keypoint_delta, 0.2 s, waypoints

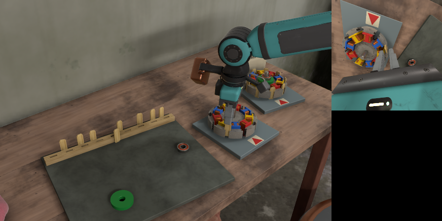R 183 618 850, 0 100 0, -35 0 -94, 15. Camera 710, 0 57 82, 100 0 0

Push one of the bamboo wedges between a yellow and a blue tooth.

R498503493
